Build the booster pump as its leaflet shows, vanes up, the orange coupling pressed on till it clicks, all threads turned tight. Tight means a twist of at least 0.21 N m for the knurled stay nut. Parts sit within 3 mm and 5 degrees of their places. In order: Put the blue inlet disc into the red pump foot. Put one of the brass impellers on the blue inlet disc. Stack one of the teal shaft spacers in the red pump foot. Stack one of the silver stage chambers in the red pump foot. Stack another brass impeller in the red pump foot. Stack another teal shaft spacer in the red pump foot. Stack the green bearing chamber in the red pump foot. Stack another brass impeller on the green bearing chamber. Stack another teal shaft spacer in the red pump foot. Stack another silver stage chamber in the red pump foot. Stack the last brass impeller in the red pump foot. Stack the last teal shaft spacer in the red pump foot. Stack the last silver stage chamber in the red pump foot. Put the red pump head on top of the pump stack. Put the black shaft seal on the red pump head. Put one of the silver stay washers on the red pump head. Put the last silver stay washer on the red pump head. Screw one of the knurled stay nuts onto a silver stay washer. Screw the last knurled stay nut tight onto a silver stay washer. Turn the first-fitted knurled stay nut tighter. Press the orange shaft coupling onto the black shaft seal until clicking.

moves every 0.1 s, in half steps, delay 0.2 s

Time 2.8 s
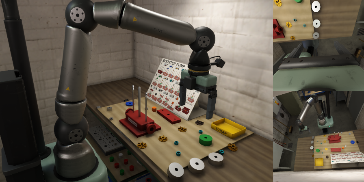C520 R548580410500600500552500415110e459504418

hold
B495500500
B483500500
B467500500
B455500500
B449499499
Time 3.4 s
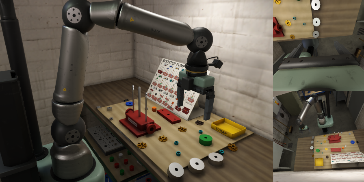C520 R542580407500600500552500415110e453504414

B449499499
B456500500
B468500500
B483500500
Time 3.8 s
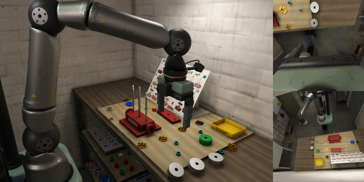C520 R522580395500600500552500414110e434504402

hold
hold
hold
hold
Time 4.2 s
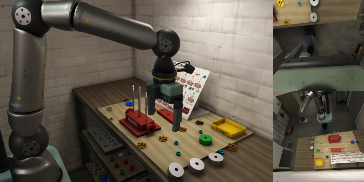C520 R519580393500600500552500414110e431504400

hold
R499500515502500498500
R494500534503500495500
R489500561506500491500
